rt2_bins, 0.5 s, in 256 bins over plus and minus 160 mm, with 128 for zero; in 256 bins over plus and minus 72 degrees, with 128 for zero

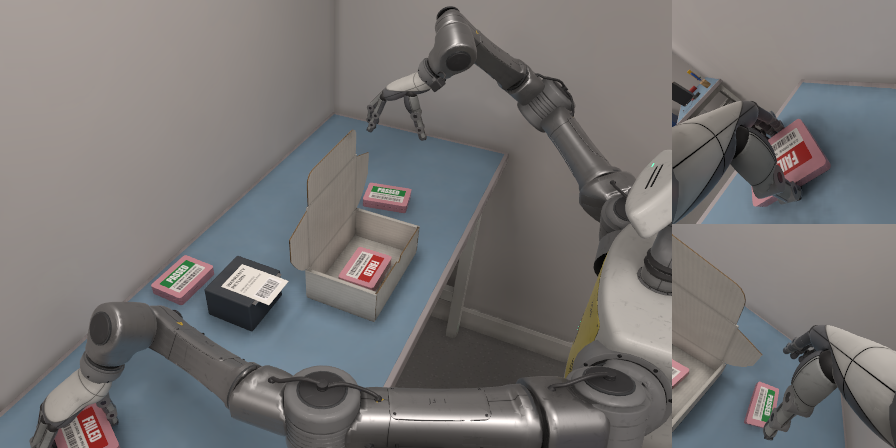R 614 -299 252, 0 0 -100, 100 0 0, 104, tips 9 -10 133, 25 112 135, 7 113 135, -11 113 131. L 845 507 17, 0 0 -100, -48 -88 0, 79, tips 11 -3 134, 25 -98 136, 6 -98 136, -11 -98 131. Base. Camera 223 804 884, 35 -71 -61, -90 -44 0

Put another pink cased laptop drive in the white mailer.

0 128 128 128 128 128 128 0 128 128 128 128 128 128 128 128 128 128 128 128 112 112 172 128 128 124 97 128 128 128 128 128 128 128 128 127 128 127 128 128 128 128
